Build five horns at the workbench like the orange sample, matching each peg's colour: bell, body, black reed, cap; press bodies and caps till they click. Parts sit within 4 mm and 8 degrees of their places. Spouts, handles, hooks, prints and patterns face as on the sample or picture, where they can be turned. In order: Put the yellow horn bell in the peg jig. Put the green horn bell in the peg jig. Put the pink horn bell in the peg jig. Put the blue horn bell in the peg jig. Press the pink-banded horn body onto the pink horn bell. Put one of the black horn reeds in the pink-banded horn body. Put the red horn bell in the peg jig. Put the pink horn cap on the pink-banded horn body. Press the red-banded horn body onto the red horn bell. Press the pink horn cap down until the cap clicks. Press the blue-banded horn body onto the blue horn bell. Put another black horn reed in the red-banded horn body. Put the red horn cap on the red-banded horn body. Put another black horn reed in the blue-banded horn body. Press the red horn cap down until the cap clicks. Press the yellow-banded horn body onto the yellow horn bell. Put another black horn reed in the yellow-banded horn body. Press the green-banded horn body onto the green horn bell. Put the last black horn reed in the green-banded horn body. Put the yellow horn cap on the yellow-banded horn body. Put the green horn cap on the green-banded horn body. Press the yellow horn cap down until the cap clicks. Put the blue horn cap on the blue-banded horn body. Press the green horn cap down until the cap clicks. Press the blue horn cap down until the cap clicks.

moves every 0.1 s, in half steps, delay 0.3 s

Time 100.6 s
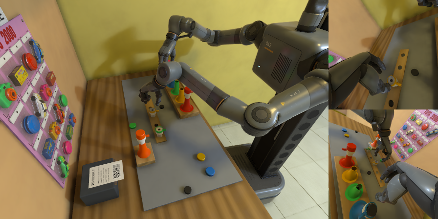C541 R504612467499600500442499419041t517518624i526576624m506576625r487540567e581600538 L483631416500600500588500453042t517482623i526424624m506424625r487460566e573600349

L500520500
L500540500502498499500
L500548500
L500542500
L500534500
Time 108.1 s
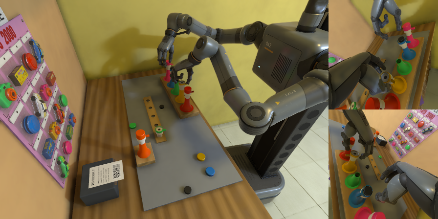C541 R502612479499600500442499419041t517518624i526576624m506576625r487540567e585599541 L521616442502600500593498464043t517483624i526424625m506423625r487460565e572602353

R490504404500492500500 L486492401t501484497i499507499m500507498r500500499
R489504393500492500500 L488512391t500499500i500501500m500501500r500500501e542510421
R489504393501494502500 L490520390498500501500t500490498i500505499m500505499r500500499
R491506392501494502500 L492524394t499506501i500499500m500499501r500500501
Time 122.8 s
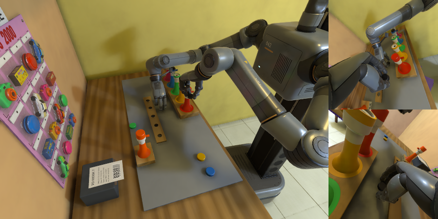C541 R493653434499600501518501402033t517522624i526572625m506571624r487541566e560611504 L526610400500600501566501425019t517474624i525439625m506438625r487459564e595600319

R500506500t500506500i500495500m500496500 Li500503499m500502499r500500499
Rt500507499i500495500m500496500
Rt500507499m500496500 Lr500500499
Ri500498500m500499500 Lt501495499
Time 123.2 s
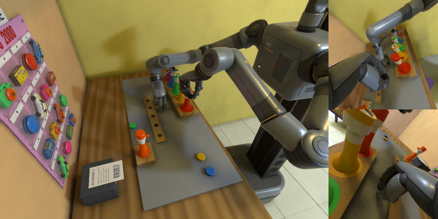C541 R493653434499600501518502402028t517523624i525568625m506568624r487541566e560611504 L526610401500600501566501425018t517473624i525439625m506438624r487459563e595600319

R501506497t501519495i499493498m500494498r500500498 Lt501494499m500503500r500500499
Rt503530490i499488496m500489495r500500497 Li500503499m500503499r500499498
R501494497t503530489i499487495m500488495
R501470497t502520494i499491497m500491497r500500497
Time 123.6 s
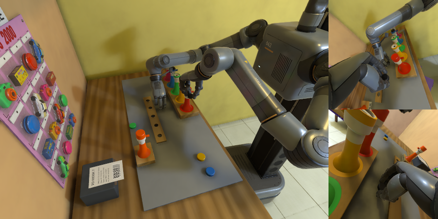C541 R493653434499600502518502402023t517525624i525564625m506565624r487541566e560611504 L526610401500600501566501425018t517473624i525439625m506438624r487459562e595600319

R500438500t502515495i499492497m500492497r500500497 Lt500495499m500502499
R505414504t502512497i500494499m500493498 Lm500501500
R512404514499504498500t501508498i500496499m500496499r500500497 Lt500496499i500502500
R521404527499510498500t501507498 Lr500501501
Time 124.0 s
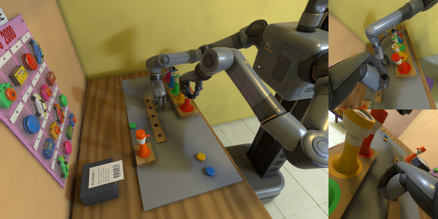C541 R493649434499600501518501402015t517531623i525562624m506564624r487541563e559609505 L526610400500600501566501425018t517473624i525439625m506439624r487458560e595600319

R533412541500514500500m500496498r500501497 Lm500502499
R542418555500518500500e528480567 L501500502
R549426563499522498500t501509498m500495498r500501498 Lt500497499r500500501
R551434563499524498500t501511497i500495498r500501498 Lt500498500m500501500r500500502
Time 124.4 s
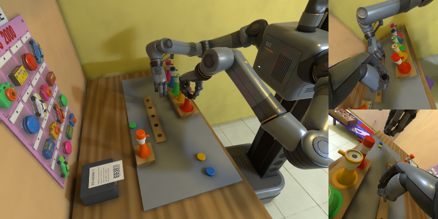C541 R496629438499600501513501401016t517530623i525563624m506564624r487541559e560604513 L526610400500600501566501425018t516473624i525439625m506438625r487459561e595600319

R551446563499524498500t501512497i500494498m500494498r500501499
R550456562499524498500 Lt501496499
R543476552499518498500t501513496i499493498 Lt501496499
R528502535501512497500m500493497 Lt501497499i500501499
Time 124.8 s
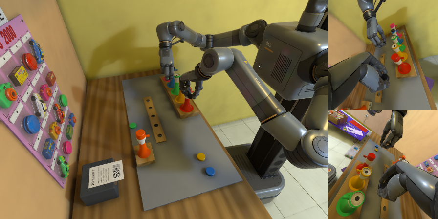C541 R507613451499600500496500400016t517530623i525562624m506564624r487542557e570601528 L526610401500600501566501425019t516473624i525439625m506438625r487459562e595600319

R513514520502508499500
Rt501510498i500495499m500494498 Lr500500501
Rt501508498i500496499m500496499 Lt500495499i500503499m500502498
Lt500491498i500505499m500504498r500500498
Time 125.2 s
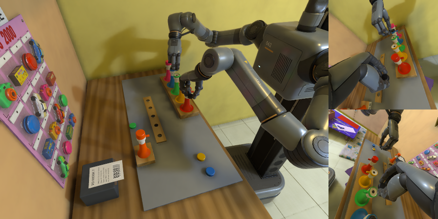C541 R515610461499600500484500401016t517530623i525562624m506563624r486542557e579601536 L526610401500600501566501425018t517473623i525439625m506438625r487459563e595600319

Lt501490498m500505498
Rt500507498 Lt501488498i500506499r500500497
Ri500497499 Lt501489498r500500497
Lt501491498i500505498
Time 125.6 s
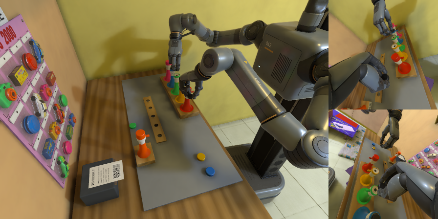C541 R515611461499600500483500401016t517530623i525562624m506564624r486542557e579601536 L526610401500600501566501425017t516472623i525439625m506439624r487459562e595600319

Lt501494499i500504499m500503499r500499497
R502512499 Lt501496499i500503499m500502499r500499499
R504534500498500501500 Lt501497499i500502499r500499501
R504544500t501508498i500496499 Lt500497499i500502499r500500503
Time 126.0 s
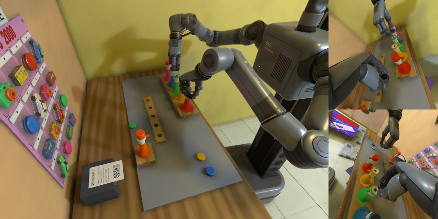C541 R515611461499600500483500401017t516530623i525562624m506564624r486542557e579601536 L526610401500600501566501425017t517472624i525439625m506439624r487459559e595600319

R503536501498500501500t501509498m500495498 Lt500497500m500501500r500501503
R500522500 Lt500496499r500501503
Lt500493499i500503500m500502500r500500501
Rt501510498i500496499 Lt500494499m500502499r500500499
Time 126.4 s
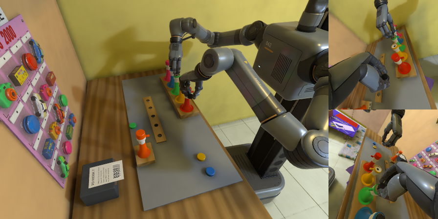C541 R515617461499600499483499401017t517530623i525562624m506564624r486542557e582604537 L526610401500600501566501425018t517473624i525439625m506439624r487458560e595600319

Rt501511497i500495499m500495498 Lt500496499r500500499
Rt502512497m500494498 Lt501497499i500502499
Rt501506499i500498500m500497499 Lt501498499m500501499r500500501
R500502500t500499500i500500499m500500501 Lm500501500r500500502
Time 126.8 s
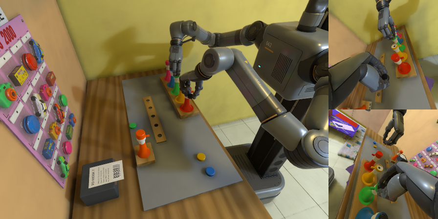C541 R515619461498600499483498401016t516530623i525562624m506563624r486542557e582604537 L526610401500600501566501425018t516472624i525439625m506438625r487459561e595600319

Ri500501500m500501500
Rt500499500i500502500m500502500 Lt500493499i500503499m500503499
Rt500499500i500503500m500503500 Lt501490498i500505499m500504498r500500498
Rt500498500i500503500m500504500
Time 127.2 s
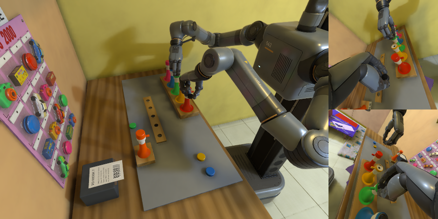C541 R516619461498600499483498401018t517528624i525562624m506563624r486542557e582604537 L526610401500600501566501425018t517473623i525439625m506438624r487459562e595600319

R500498500t500493499i501507500m500508500r500499504 Lt501492499r500500497
R500494500t500494500m500509501r500498506 Lt500494499i500504499m500503499r500500497
R498484501t500496500i500505501r500498507 L498498513t500495499i500503499m500502499r500499498
R496466502m500501500r500499505 L493492533500502500500t500496499i500502499r500499500
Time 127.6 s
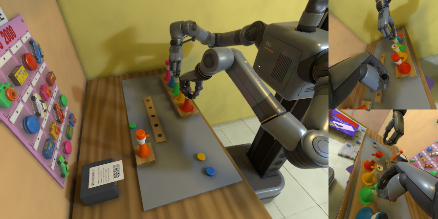C541 R516619461498600499483499401022t516526624i525565624m506566624r486542557e582604537 L526610401500600501566501425017t517472623i525439625m506439624r487459561e595600319

R485460506500504500500m500499500r500500504 L489488560t500497499m500501500r500500502
R464468510500512500500 L484484585500502500500
R442492515500518500500t500497500i500504499m500503500r500500502 L482482600t501497500i500501500r500501503
R425518517500520500500i500504500 L483484606501502502500t501496499
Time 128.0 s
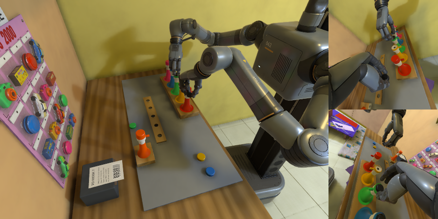C541 R515614461498600499483499402034t516521624i526571625m506573624r487540564e580602536 L525609405500600501565501424018t516473624i525439625m506438624r487458559e589599323

R419538518500522500500 L487490604503504501500t501495499i500502499m500502499r500500501
R419548518500524500500 L490500602t500496499
R421552517500524500500 L495514582t500497499
R427554516500522500500 L498526553t500496499
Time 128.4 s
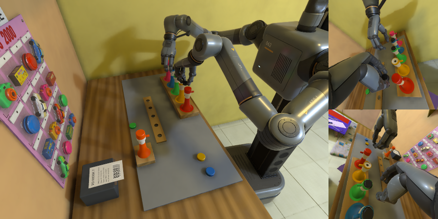C541 R501614464499600499470499405039t516519624i526575625m506575624r487540567e575601532 L522606427500600500564501423018t517473624i525439625m506438625r487459562e576596339

R441548513501516502500 L500524525t501493499i500504500m500503499r500500499
R456536507501512502500 L499512507t501490498i500505499m500504498r500499497
R473522505499508503500 Lt501490498
L502500499500502500500t500492499m500504499r500499497
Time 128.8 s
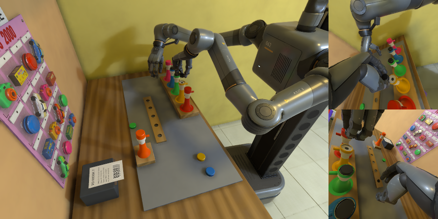C541 R485625468500600500454500411040t516519624i526575625m506576624r487540567e570603527 L521610443500600501563500423018t517473623i525439624m506438624r487459562e572596348

R498502501 Lt500494499i500503499m500503499
Lt500495499m500502499
Lt501496499i500502500m500502500r500501501
Lt501497499m500501500r500501503
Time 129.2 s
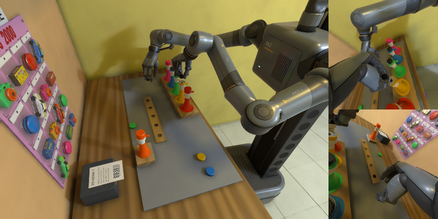C541 R480629469499600500451499413040t516519624i526575625m506576624r487540567e569604526 L521610443500600501563501422017t517472624i525439625m506439624r487458558e572597348

Li500501500
L502508499t500498499r500501503
L501524502503498501500r500501503
L501532502
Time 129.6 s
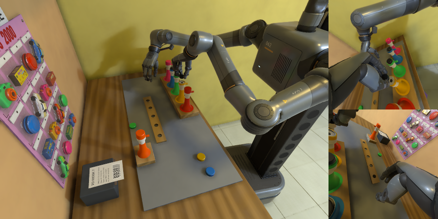C541 R480629469499600500451499413040t516519624i526575625m506576624r487540567e569604526 L521610443500600501563501422018t517473624i525439625m506438625r487459560e572597348

L501532502t500498500r500500502
L500526500t500496500i500502499
L500518500
L500510500r500500499
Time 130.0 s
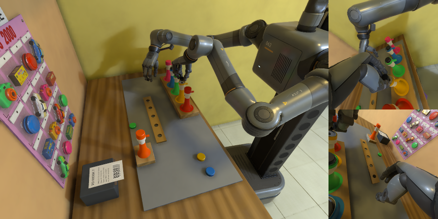C541 R480629469499600500451499413040t516519624i526575625m506576624r487540567e569604526 L521615443500600502564502423019t517473623i525439625m506438625r487460563e574600347

Lt500498500i500501500m500500501
R500500500 Lm500500501r500500501
hold
hold
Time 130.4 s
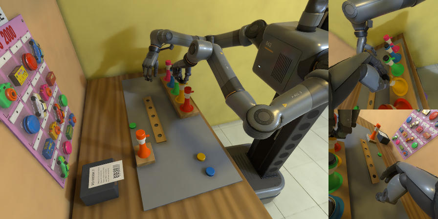C541 R480629469499600500451499413040t516519624i526575625m506576624r487540567e569604526 L521618443499600503564503423018t517473624i525439625m506439624r487459563e575601347

L502504499t500499500
Lt500499500i500499500r500500499
L500502500t500501500m500499500
Lt500502500i500498500m500498500
